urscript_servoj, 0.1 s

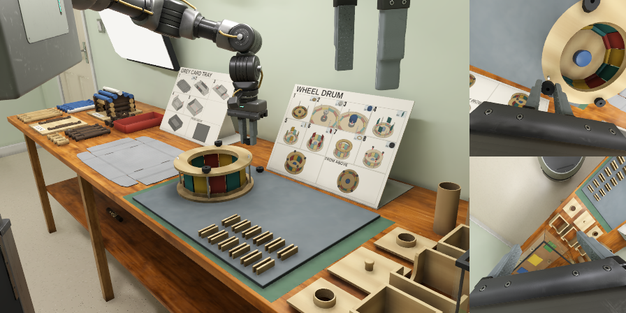R joints 124 32 -123 99 -72 26 153, 540 -284 471, 0 0 -100, 0 100 0, 110. L joints 60 52 -79 81 -74 -15 161, 496 440 156, 0 0 -100, -72 70 0, 24. Torso joints 904. Base. Camera 358 -732 552, 7 93 -35, 99 -10 -6
servoj([2.1619, 0.5603, -2.1500, 1.7357, -1.2532, 0.4464, 2.6731]) # right
rq_move(0) # right
servoj([1.0527, 0.9089, -1.3746, 1.4085, -1.2994, -0.2675, 2.8018]) # left
rq_move(200) # left
set_torso([0.904])
set_base([0.000, 0.000, 0.0000])

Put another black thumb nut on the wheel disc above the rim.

servoj([2.1618, 0.5600, -2.1502, 1.7349, -1.2534, 0.4467, 2.6725]) # right
servoj([1.0517, 0.9073, -1.3746, 1.4046, -1.2976, -0.2671, 2.7994]) # left
rq_move(253) # left
